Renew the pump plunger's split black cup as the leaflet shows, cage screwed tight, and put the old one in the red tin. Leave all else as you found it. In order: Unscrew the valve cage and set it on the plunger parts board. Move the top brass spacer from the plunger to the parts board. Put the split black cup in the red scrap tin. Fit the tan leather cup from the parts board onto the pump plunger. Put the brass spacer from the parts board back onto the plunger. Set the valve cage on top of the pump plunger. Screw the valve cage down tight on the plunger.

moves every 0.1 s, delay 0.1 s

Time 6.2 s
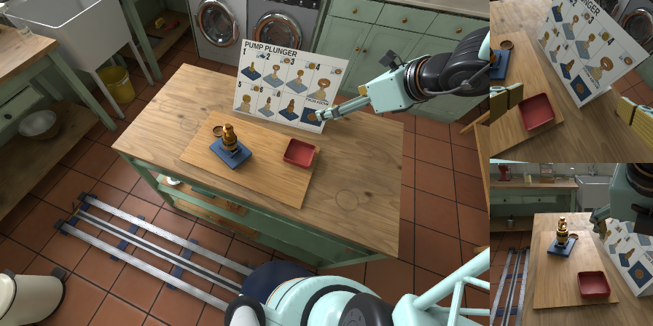C559 R579625381470580553584495555176e584449293

hold
B500500504
B500500516
B500500532
B500500547
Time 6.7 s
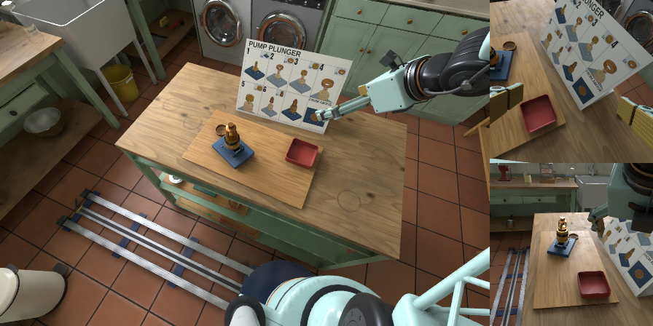C559 R578625381470580553584495555176e585449293

B500500559
B500500568
B500500572
B500500572
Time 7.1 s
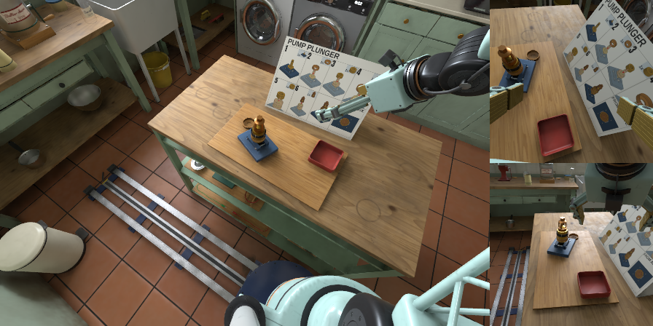C559 R578625381471580552584495555176e586449292

B500500568
B500500561
B500500550
B500500536
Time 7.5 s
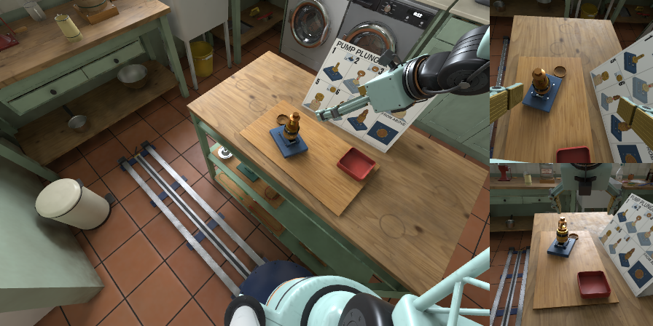C559 R578625381471580552584495554176e584449293

B500500520
hold
hold
hold
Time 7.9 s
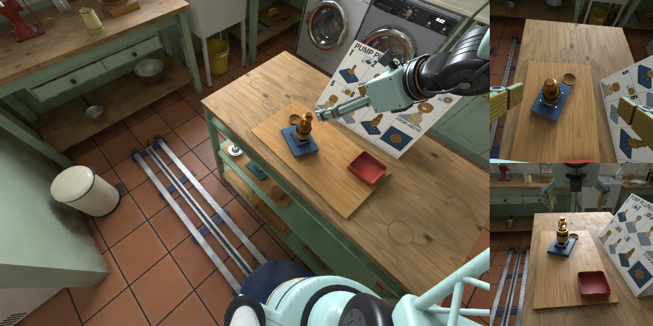C559 R578624381471580553584495554176e584449293

hold
hold
R493497502496500498500
R486495503491501496500
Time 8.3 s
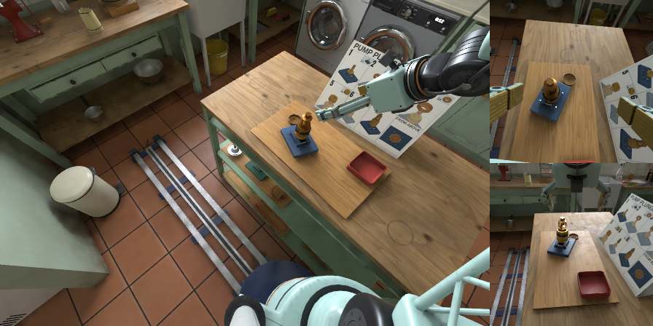C559 R578625380470580552584495555176e584449293

R482493504490501494500
R486494505491501495500
R488496504492501496500
R488497505493501496500
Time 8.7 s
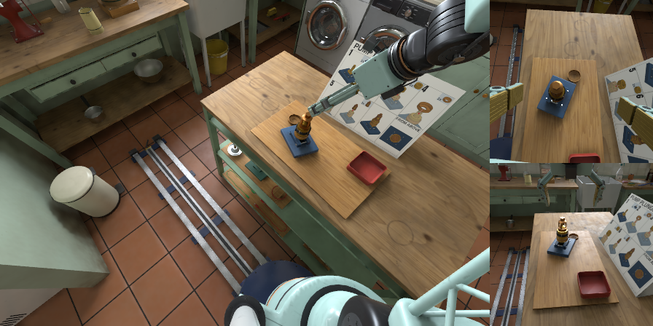C559 R572622382477588541584497554176e575446290

R488497504493501496500
R488498504493501496500
R488500504493501496500
R486502504493501497500
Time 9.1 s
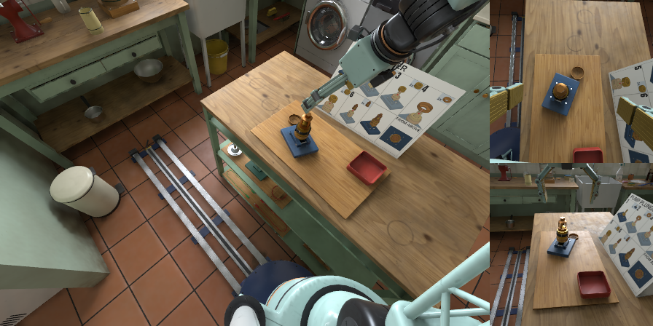C559 R567621384483593533585497553176e569445291

R486503504492501497500
R487504504492500496500
R487508504490501495500
R486515503488501494500
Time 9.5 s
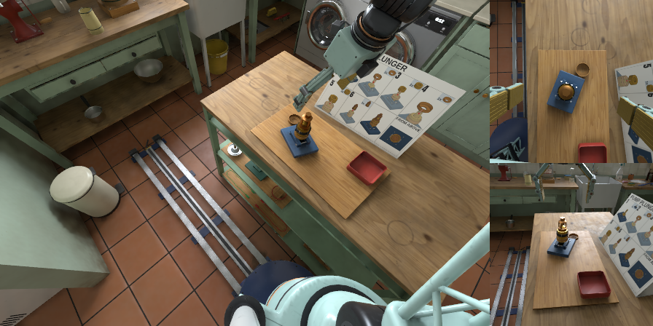C559 R561622386488597522585499553176e564447295

R488521504487501493500
R492523502486502493500
R497520501489502494500
R499512501494501496500
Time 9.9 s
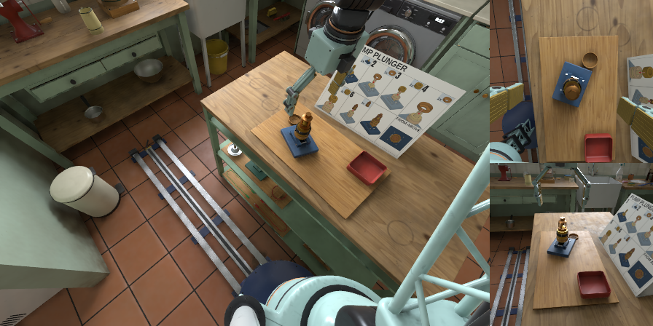C559 R557631387498600503586500551176e558453308

hold
hold
hold
R502512499500500500460
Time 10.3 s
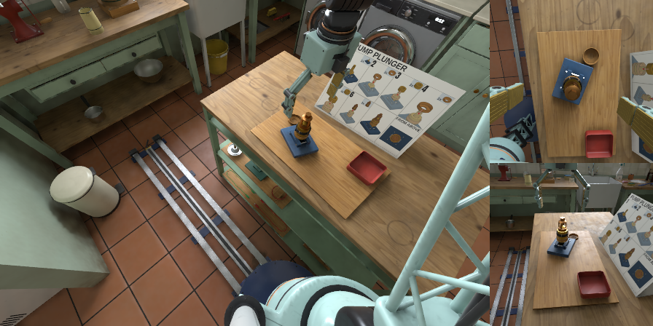C559 R557633387500600500586500550176e556456313

R503523497500500500460
R504530498500500500460
R503528498500500500460
R502527499501500500460
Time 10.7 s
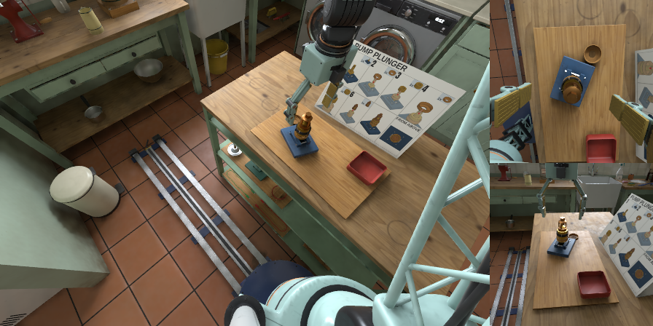C559 R558642386500600499586500550146e557460318

R501525500501500500460
R500515498501500500460
R500505499500500500460
R500500500500500500461
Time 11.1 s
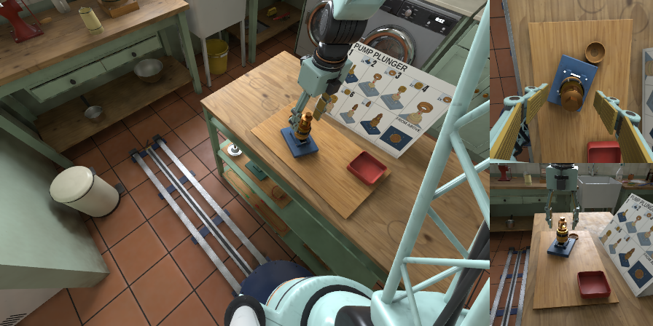C559 R558651385500600500586500550088e557465325

R500499501500500500460
R500500500500500500461
hold
hold
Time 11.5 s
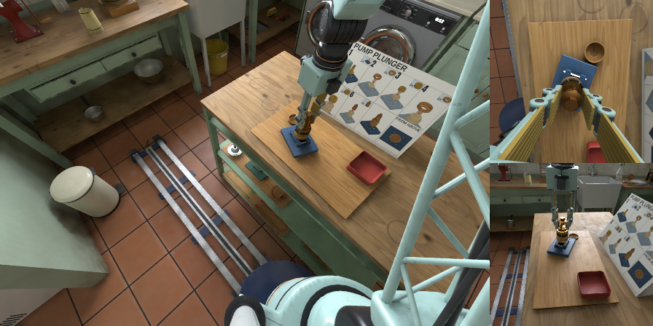C559 R559650386500600500586500550041e557465325

hold
hold
R499500499500483500500
R499500499500466500500
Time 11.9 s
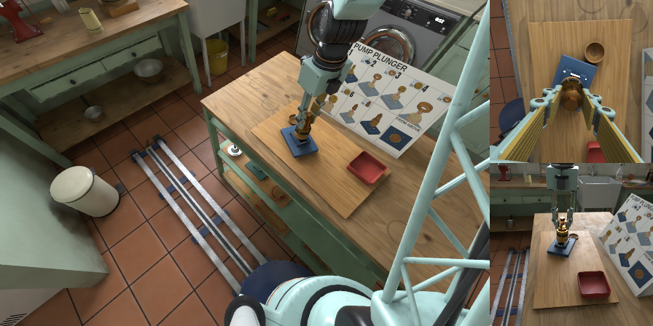C559 R559650386500600500585500552040e557465325

R499500500500459500500
R499500500500458500500
R499500500500458500500
R500500500500458500500
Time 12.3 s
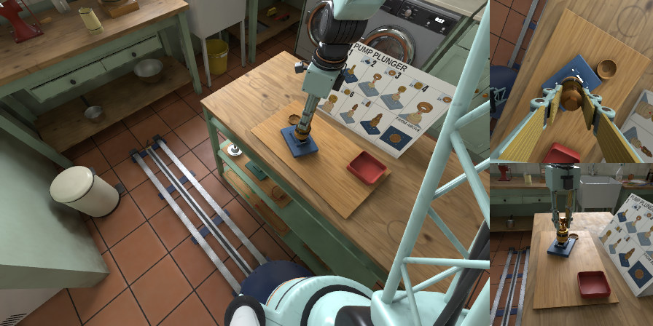C559 R559650386500600500541500591040e557464325

R500500500500458500500
R499500500500459500500
R499500500500459500500
R499500500500459500500
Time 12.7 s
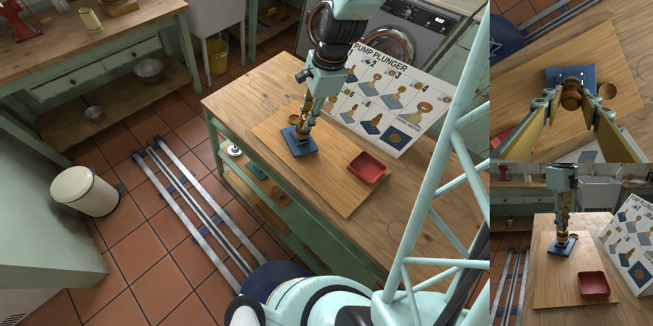C559 R559650386500600500482500598040e557464325

R500500500500459500500
R500500500500459500500
R499500500500459500500
R499500501500459500500
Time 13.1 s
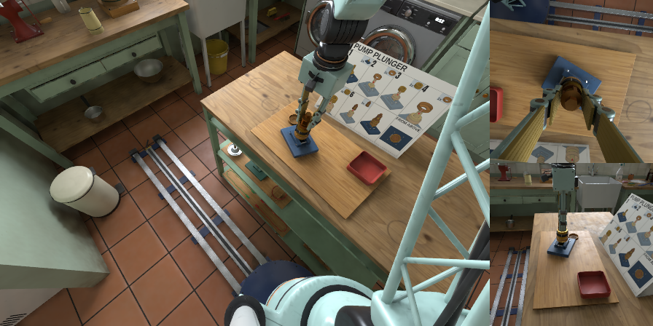C559 R559650386500600500434500576040e557464325

R499500501500459500500
R499500501500459500500
R499500501500459500500
R499500501500459500500
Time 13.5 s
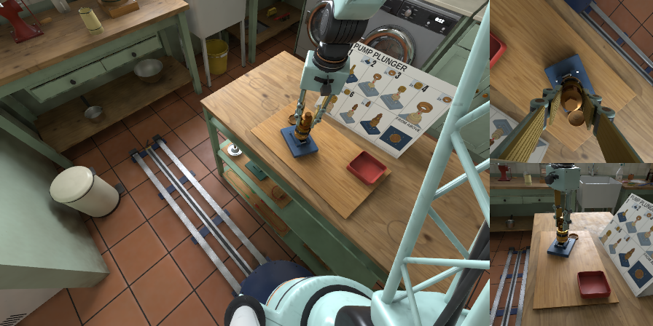C559 R559650386500600500401500517040e557464325

R499500501500459500500
R499500501500459500500
R499500501500459500500
R499500501500459500500
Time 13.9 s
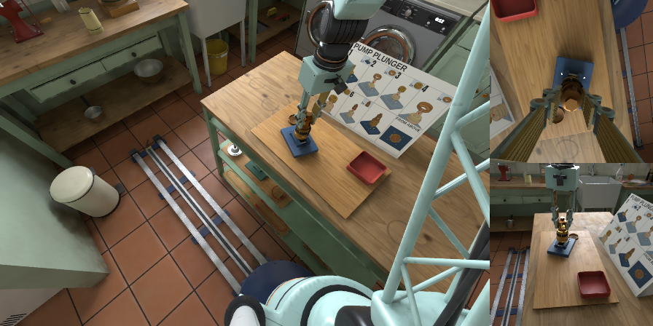C559 R559650386500600500409500458040e557464325

R499500501500459500500
R499500501500459500500
R498500501500459500500
R498500500500459500500
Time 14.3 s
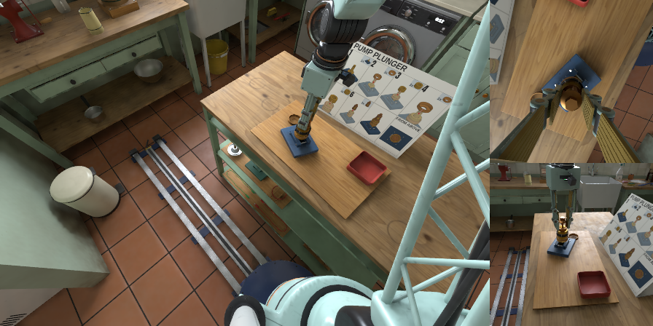C559 R559650386500600500450500414040e557464325

R498500500500459500500
R499500500500459501500
R499500500500459501500
R499500500500459501500
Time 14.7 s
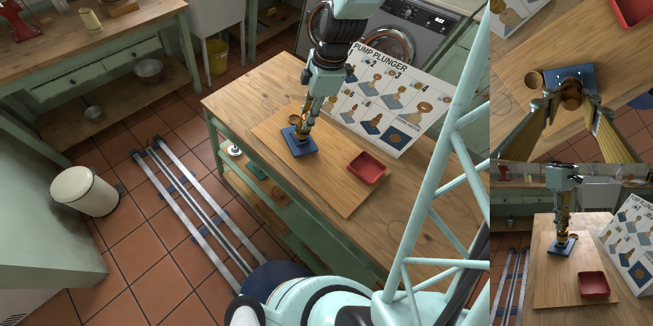C559 R559650386500600500508500400040e557464325

R498500500500459500500
R498500500500459500500
R498500500500459500500
R499500500500459501500
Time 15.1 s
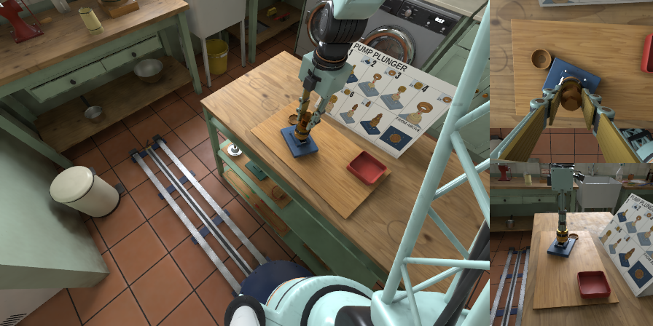C559 R559650386500600500563500422040e557464325

R499500500500459501500
R499500500500459500500
R499500500500469500500
R499500500500486500500
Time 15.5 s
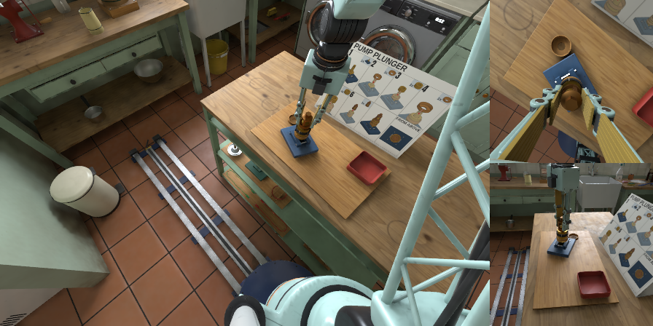C559 R559650386500600500596500471040e557464325

hold
hold
R499500500500500500512
hold
hold
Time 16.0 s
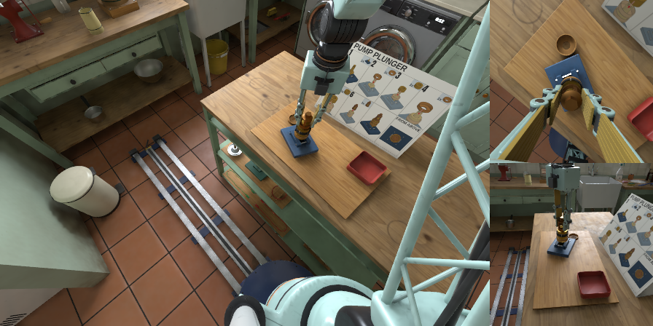C559 R559650386500600500598500478041e557464325

hold
R500500500500504500500
R500500500500519500500
R500500500500534500500
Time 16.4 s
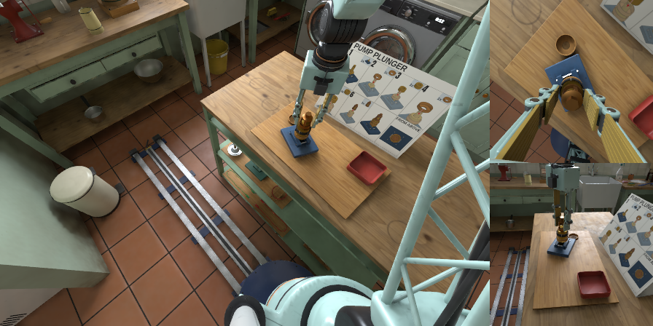C559 R558650386500600500596500473052e557464325

R500500500500541500500
R500500500500542500500
R500500500500542500500
R500500500500542500500
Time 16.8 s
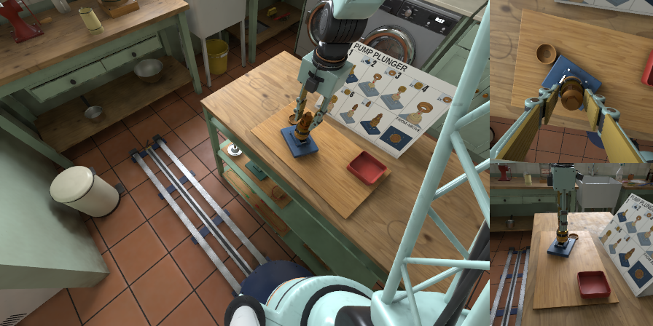C559 R558650386500600500564500423052e557464325

R500500500500541500500
R500500500500541500500
R500500500500542500500
R500500500500542500500
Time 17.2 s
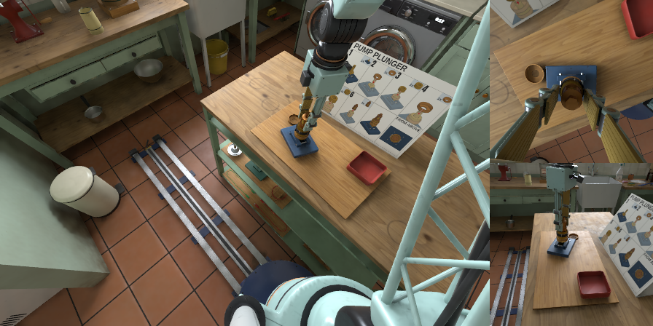C559 R558650386500600500508500400052e557464325

R500500500500541500500
R500500500500541500500
R500500500500541500500
R500500500500542500500
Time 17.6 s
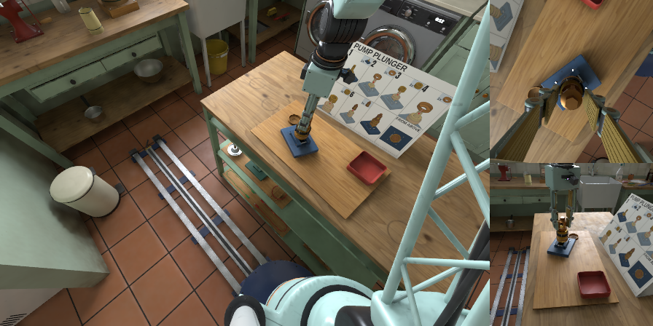C559 R558650386500600500449500414052e557464325

R500500500500542500500
R500500500500541500500
R500500500500541500500
R500500500500542500500
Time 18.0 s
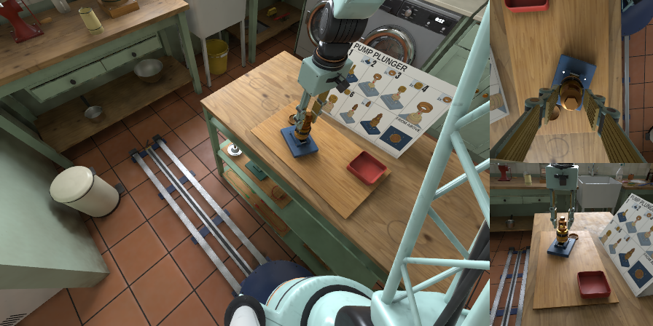C559 R558650386500600500409500459052e557464325

R500500500500542500500
R500500500500541500500
R500500500500541500500
R500500500500541500500
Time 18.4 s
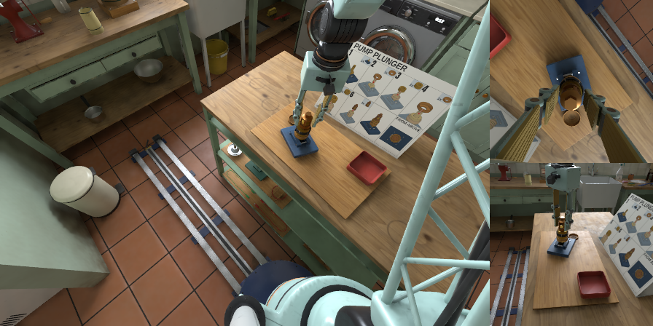C559 R558650386500600500402500519052e557464325

R500500500500542500500
R500500500500542500500
R500500500500541500500
R500500500500541500500
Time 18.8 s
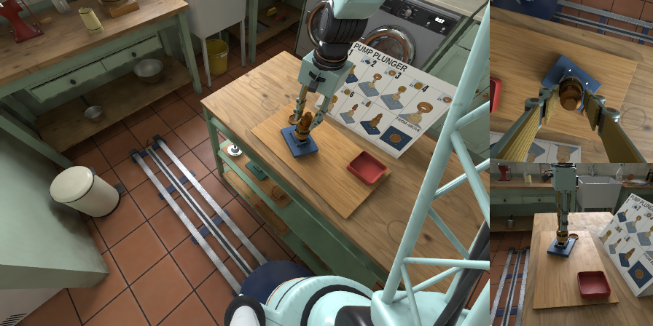C559 R559650386500600500431500573052e557464325

R500500500500541500500
R500500500500542500500
R500500500500542500500
R500500500500541500500
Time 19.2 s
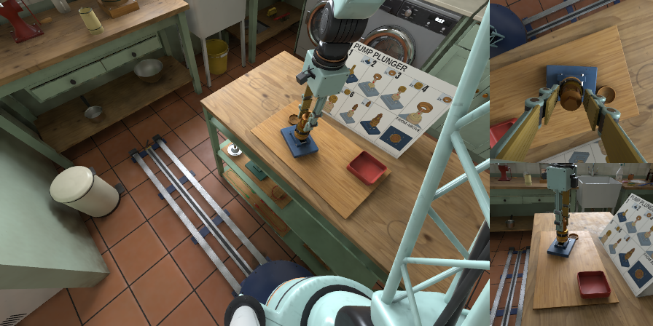C559 R559650386500600500478500598052e557464325

R500500500500541500500
R500500500500541500500
R500500500500529500500
R500500500500513500500
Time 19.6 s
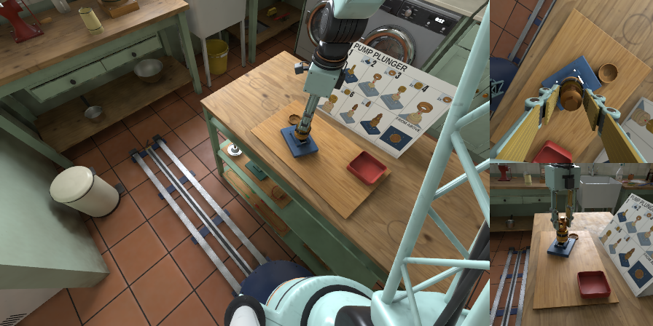C559 R559650386500600500544500590052e557464325

hold
R500500500500499500476
hold
hold
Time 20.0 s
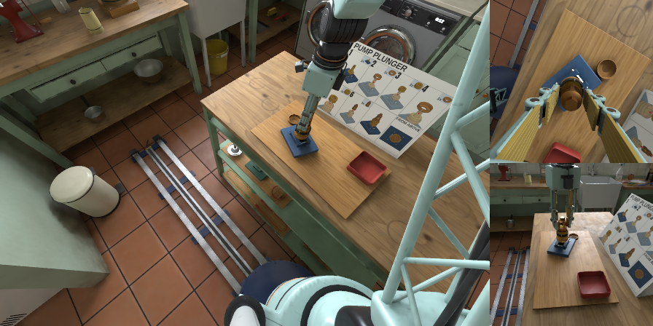C559 R559650386500600500549500587048e557464325

hold
hold
R500500500500488500500
R500500500500471500500
